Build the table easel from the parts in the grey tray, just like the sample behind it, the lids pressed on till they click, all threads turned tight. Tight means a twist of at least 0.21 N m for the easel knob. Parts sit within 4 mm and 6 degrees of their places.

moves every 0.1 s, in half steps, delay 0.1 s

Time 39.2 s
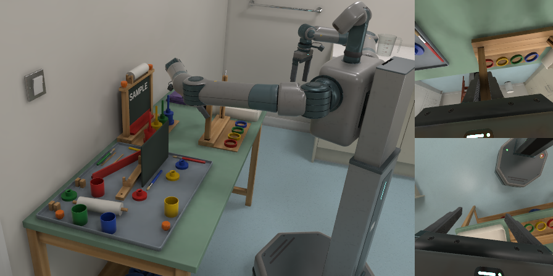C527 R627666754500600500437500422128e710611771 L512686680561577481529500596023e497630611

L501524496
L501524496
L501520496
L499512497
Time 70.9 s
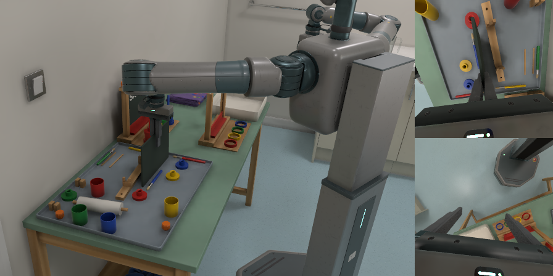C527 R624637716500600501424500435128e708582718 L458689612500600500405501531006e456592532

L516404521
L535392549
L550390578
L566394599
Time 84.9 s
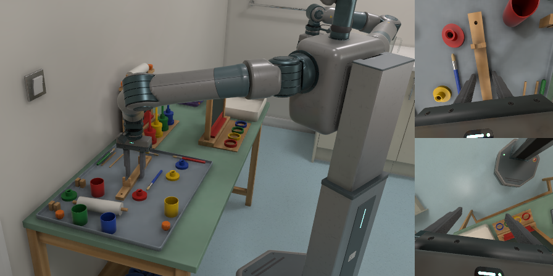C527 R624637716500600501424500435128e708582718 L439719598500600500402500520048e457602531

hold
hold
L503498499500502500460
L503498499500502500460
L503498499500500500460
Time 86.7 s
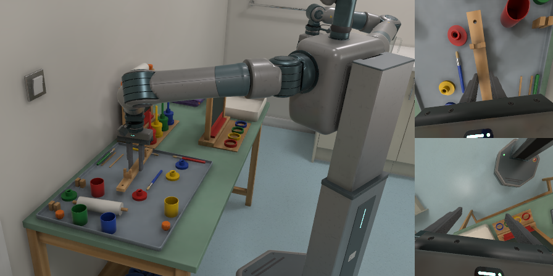C527 R624637716500600501424500435128e708582718 L440708600500600500402500521031e457598529

L578404590e491460560
L585404601500502500500e490464575
L590404605500502500500e493464583
L590404603500504500500e496462592
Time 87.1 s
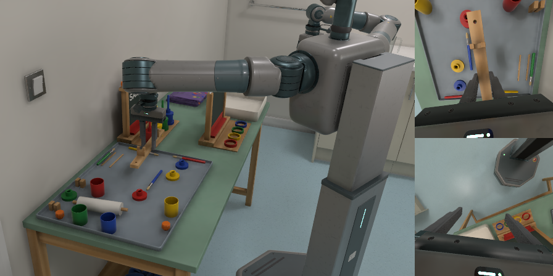C527 R624637717500600501424500435128e708582718 L453692616499600500402499522031e456591536

L590404605e500460600
L590404605e505454604
L590406605501502498500e511454610
L591404606e518452615
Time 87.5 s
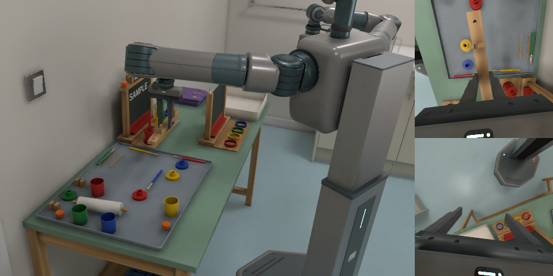C527 R624637716500600501424500435128e708581718 L467676634499600500403499523031e455584551

L590402605500504500500e523450613
L590404605e530448615
L590404605e537450615
L590406605500502500500e545448616
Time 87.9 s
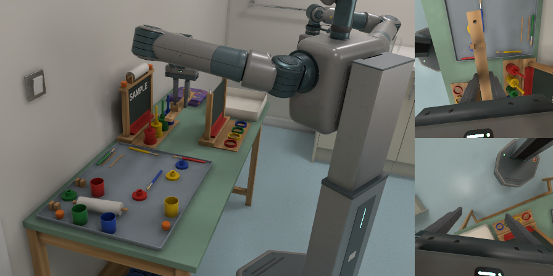C527 R624637717500600501424500435128e708582718 L482660652499600499403499525031e459575570

L591408606e551454617
L593414608503504499500e560456617
L596428611e569464621
L600442617503504499500e578472624
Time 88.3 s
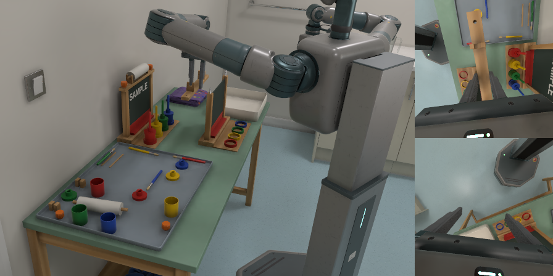C527 R624637717500600501424500435128e708581718 L497645671499600499403500526031e467567590

L603462620e587490629
L604476623502502501500e596498628
L602490622502502501500e604508625
L598496616e607514615
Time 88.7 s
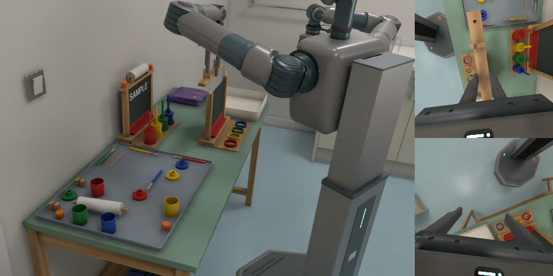C527 R624637717500600501424500435128e708581718 L514639693500600499404500527031e480563612

L582508596502502501500e595522596
L562522569e572530571
L533536538e542530543
L514542516
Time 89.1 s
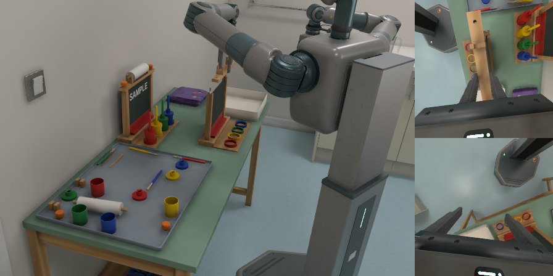C527 R624637717500600501424500435128e708581718 L528641709499600499404499529031e496565629

L501532503
L499520497
L499508497
L499504496
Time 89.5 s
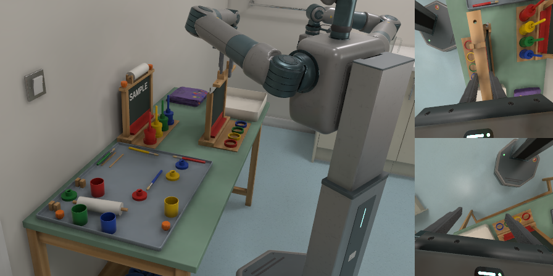C527 R624637716500600501424500435128e708581718 L529646711499600500404499528031e498569631

hold
hold
hold
hold
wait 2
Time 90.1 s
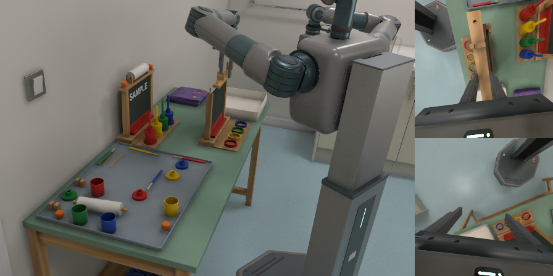C527 R624637717500600500424500435128e708581718 L529647711499600500404499528031e498570631

L500496494
hold
L498496495
hold
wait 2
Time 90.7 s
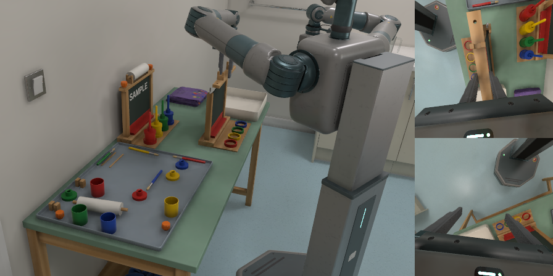C527 R624637717500600500424500435128e708581718 L528647710499600500404499529031e498570631

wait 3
L489498500
L478500503
L466502507501502498500
L461502509
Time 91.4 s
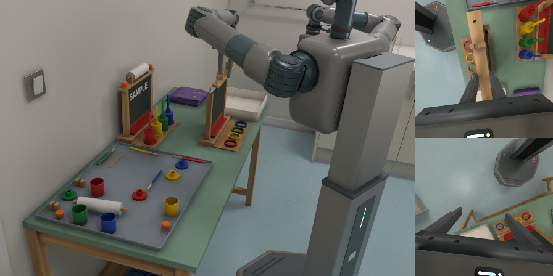C527 R624637717500600501424500435128e708581718 L527647711499600500404499529031e497570631

L470506506
L482510504
L494514500
L499514497
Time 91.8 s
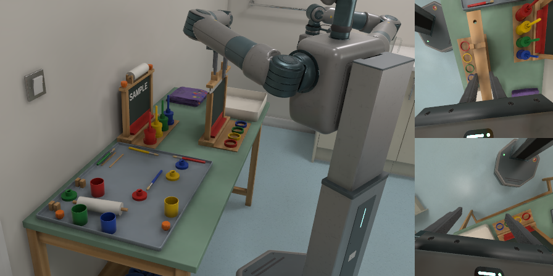C527 R624637717500600501424500435128e708581718 L522648712500600500404500529031e496572631

L499514496
L499512496
L499508496
hold
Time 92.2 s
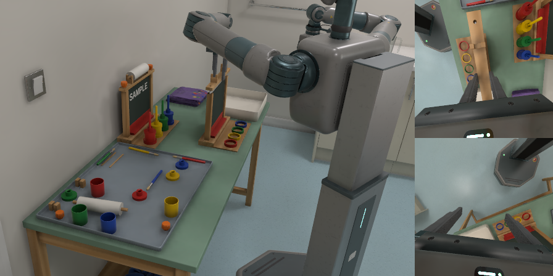C527 R624637717500600500424500435128e708581718 L521651712500600500404500529031e496574631

hold
hold
L499504496
L499510497
L499516497
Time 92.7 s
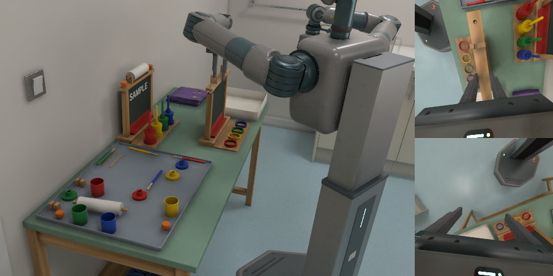C527 R624637717500600501424500435128e708581718 L522652712500600500404500529031e496574631

L499516497e506510506
L499516496e506506506
L501514496
L501508496
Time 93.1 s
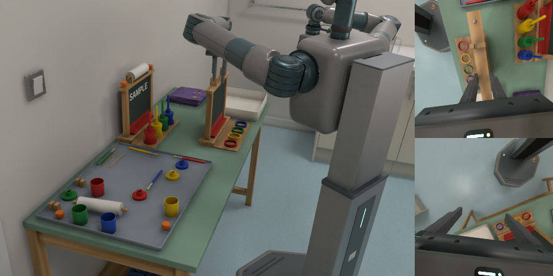C527 R624637717500600500424500435128e708581718 L521655712500600500404500529031e496576631

hold
hold
L499500497500500500517
hold
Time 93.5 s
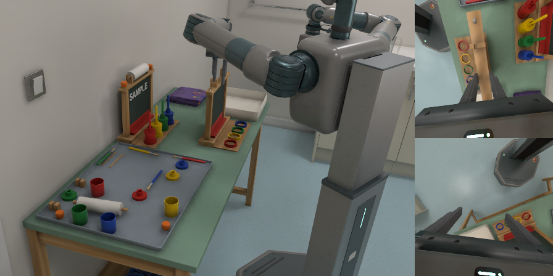C527 R624637717500600501424500435128e708581718 L521656712500600500404500529031e496576631

hold
hold
L501494496
L501480496
L499460496
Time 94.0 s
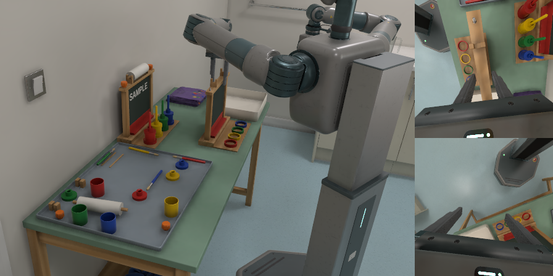C527 R624637717500600500424500435128e708581718 L521657712500600500404500529048e496576632

L498426495
L493402489
L479396469e484444473
L462414446e463448455
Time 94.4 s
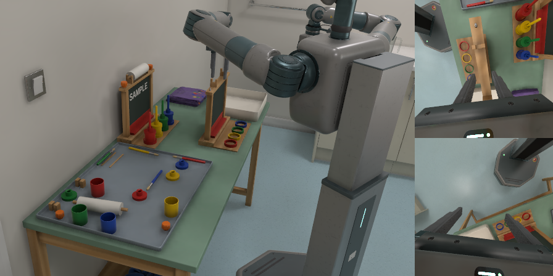C527 R624637717500600500424500435128e708581718 L521647712500600500404500529048e496571630

L437454415500502500500e432466429
L419494394e412488408
L405526376e400508394
L400540370498502499500e402518384
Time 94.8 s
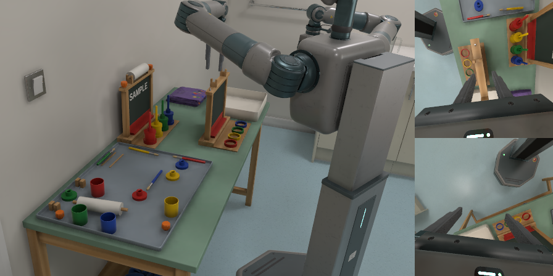C527 R624637717500600500424500435128e708581718 L513637701499600500405499530048e486564619

L400546366498504499500e408524377
L400548366e417524372
L400548366
L400548366498502499495
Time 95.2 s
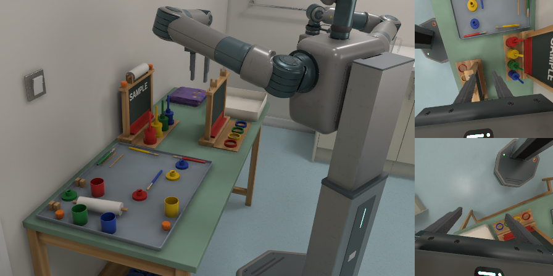C527 R624637717500600500424500435128e708582718 L496644679500600501405500532048e470567597

L400548366
L400548366500504500500e452536363
L398548365e463528363
L398548365
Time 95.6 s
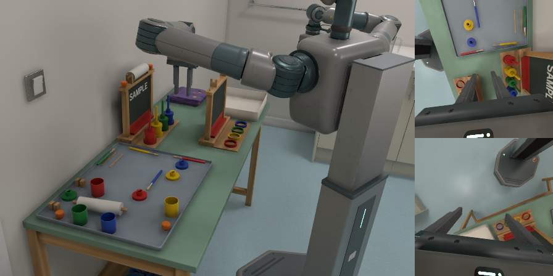C527 R624637717500600500424500435128e709582718 L479653656500600500406500533043e460572574

L400548366498502499500
L400548366
L400548366498504499500e495534373
L399548368e503528375
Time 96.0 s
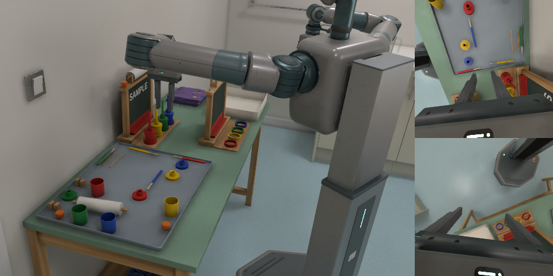C527 R624637716500600500424500435128e708582718 L462661633501600500406500534043e456578549

L399548368
L401548368499502502500
L399548368499502502500
L400548366499504502500
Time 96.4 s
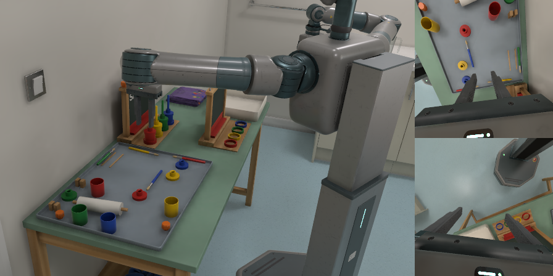C527 R624637716500600501424500435128e708582718 L445670611501600500407501536043e457583528

L400546366e522524416
L400548366e522518429
L401546368499502502500e519514441
L401548368
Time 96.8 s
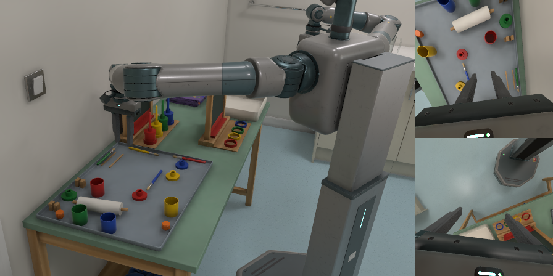C527 R624637716500600501424500435128e708581718 L429678588501600500407501538043e461588512

L401548368499504502500
L399548368
L399546368
L401546368499502502500
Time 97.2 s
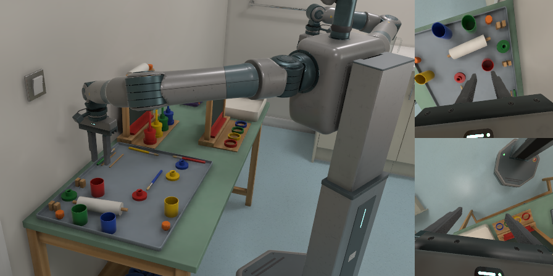C527 R624637716500600501424500435128e708581718 L412687565501600500408501539043e464591505

L402546371e495520515
L405546376499504502500e488526534
L414546390e482528551
L428548410e483540558
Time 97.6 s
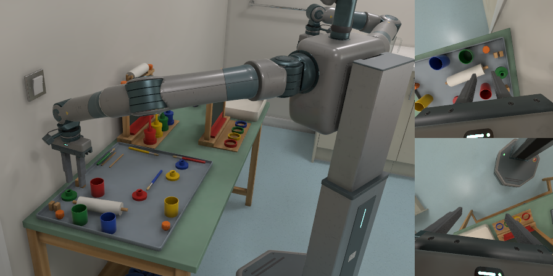C527 R624637716500600501424500435128e708582718 L395695543501600500408501540043e464595506

L455550443
L479548471
L495532492
hold
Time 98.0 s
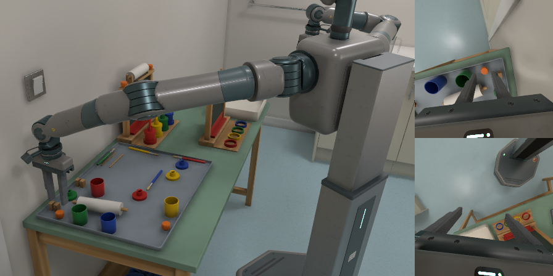C527 R624637716500600501424500435128e708582718 L386704530501600500409501541043e461602514

hold
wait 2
L502498501
hold
hold
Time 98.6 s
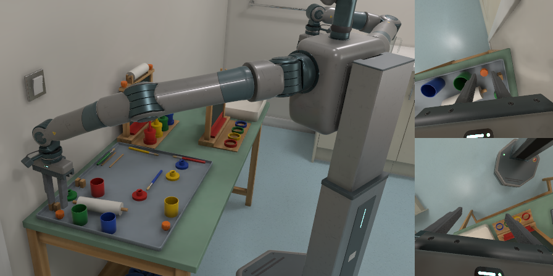C527 R624637716500600501424500435128e708582718 L385706530500600500409500541043e461603515

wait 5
L506496502
hold
L506496502
L504496501
hold
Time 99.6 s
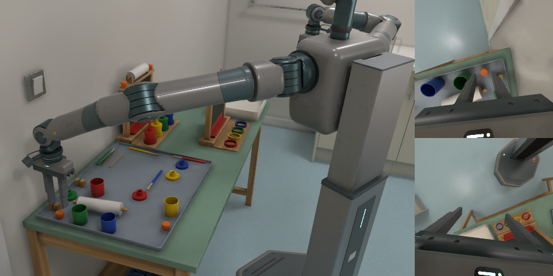C527 R624637716500600501424500435128e708582718 L386706530500600500409500541043e461603515

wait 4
L503508499
L503522499
L503544499
L502556501502502501500
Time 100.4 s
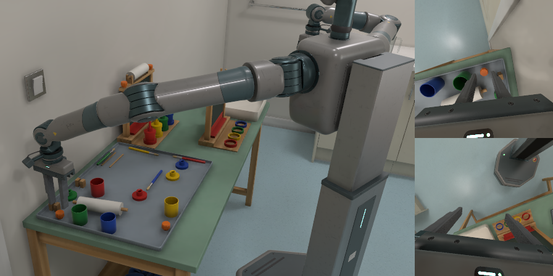C527 R624637716500600501424500435128e708582718 L386707530500600500409500541043e461604515

L502556501
L500544500
L503524499
hold
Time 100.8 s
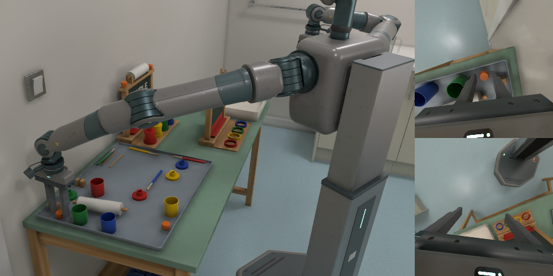C527 R624637716500600501424500435128e708582718 L386717531500600501409500542043e461611520

L503500499
hold
L502498501500500500460
L502496501500500500460
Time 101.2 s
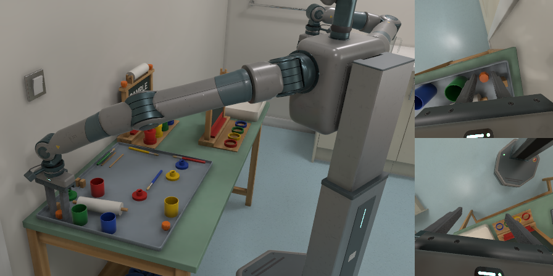C527 R624637716500600501424500435128e708582718 L386718530500600501409500542043e461612521

L503496499500500500460
L503496499500500500490
L504496499500500500490
L504498499500500500490
hold
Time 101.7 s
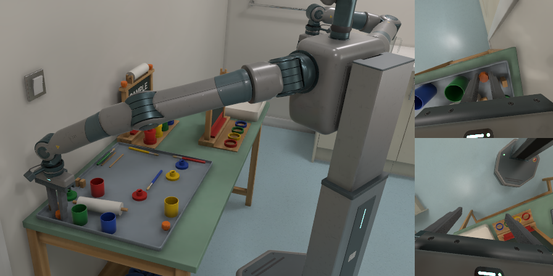C527 R624637716500600501424500435128e708582718 L386718531500600501409500542028e461612521

hold
L502496501
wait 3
L503480499
L504462501
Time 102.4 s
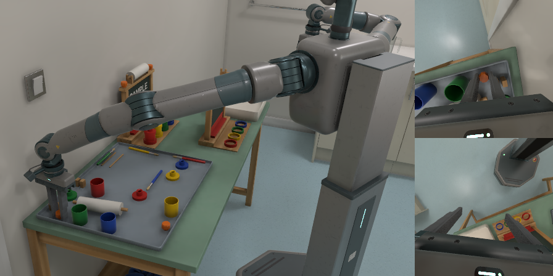C527 R624637716500600501424500435128e708582718 L386718531500600501409500542028e461612522

L510432508499496502500e500438460
L522414523500490500500
L546412549500476500500
L570424577501464498500
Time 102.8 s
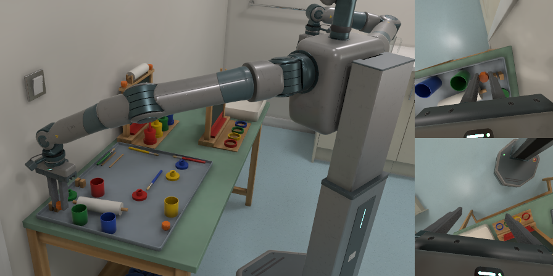C527 R624637716500600501424500435128e708582718 L387708533500600500408500539028e461604515

L589436600500452500500
L598440612500448500500
L602440618501444498500
L604440619501444498500e499474496
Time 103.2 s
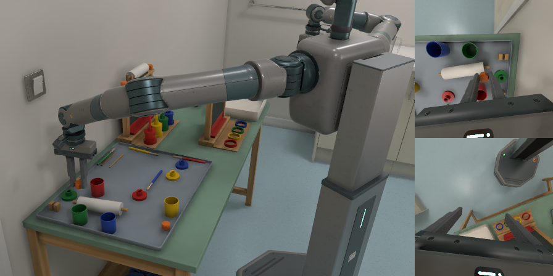C527 R624637716500600501424500435128e708582718 L401697549499600500401499513028e464595505

L605440621501444498500e492476510
L606442619501444498500e492478523
L606442619501444498500e488478534
L606442619501444498500
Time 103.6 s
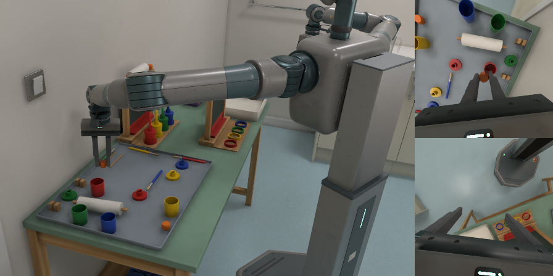C527 R624637716500600501424500435128e708582718 L418687570499600500402499480028e465590504

L606442619501444498500
L604442619501442498500
L604442619501442498500
L604442619501444498500e476468589
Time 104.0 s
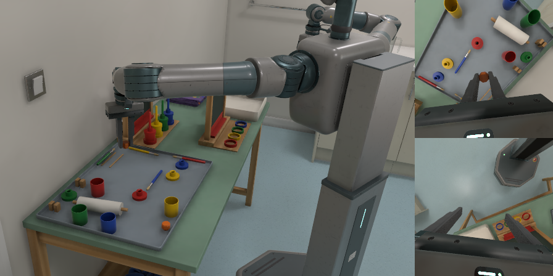C527 R624637716500600501424500435128e708581718 L435678590499600500414499449028e462587511

L604442619501444498500
L604442619501444498500
L604442617501442498500
L604442617501444498500e489466617
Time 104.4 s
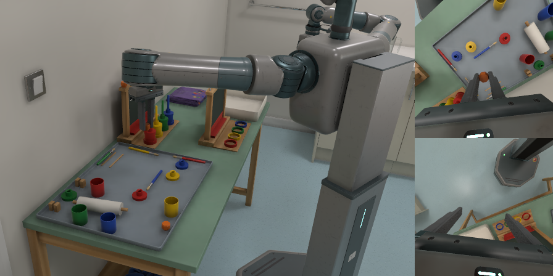C527 R624637716500600501424500435128e708581718 L452668611499600499435499424028e458582526

L604442617501444498500e495460624
L602442618501444498500e503458633
L602442618502444501500e511456634
L603442616502444501500e519456635
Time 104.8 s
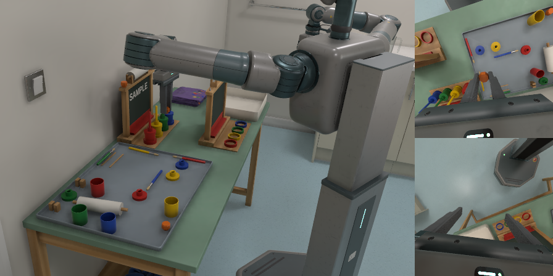C527 R624637716500600501424500435128e708581718 L469658632500600499463499407028e456575547

L603442616502444501500e527456635
L603440616503442499500e536456636
L603442616503444499500e546456638
L601442615503444499500
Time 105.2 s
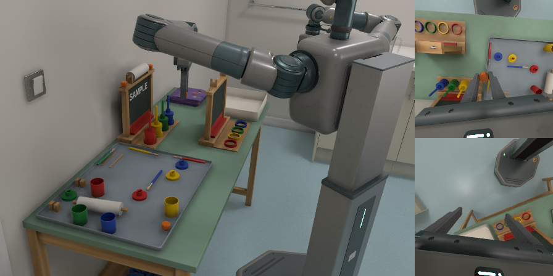C527 R624637717500600501424500435128e708582718 L485649652500600499496499400028e460567570

L598444610502448501500
L589452600502450501500
L571472581502460501500
L552496557503470499500
